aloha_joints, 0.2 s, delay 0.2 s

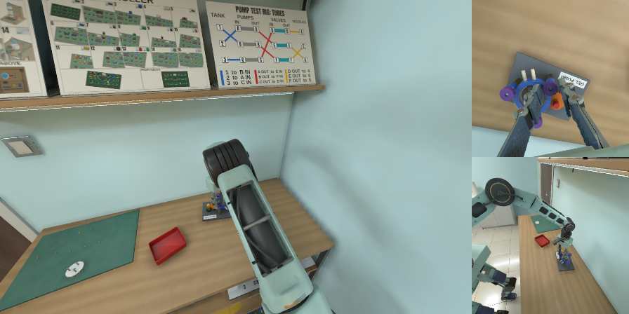R joints -27 54 -16 73 16 55 146, 609 187 884, 0 0 -100, -68 73 0, 31. Torso joints 376. Base. Camera 10 130 1536, 85 -5 -52, -6 -100 0
[-0.477, 0.937, -0.281, 1.282, 0.278, 0.964, 2.541, 0.23, 0.376, 0.000, 0.000, 0.000]

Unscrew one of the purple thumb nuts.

[-0.476, 0.937, -0.281, 1.282, 0.278, 0.964, 2.542, 0.00, 0.376, 0.000, 0.000, 0.000]
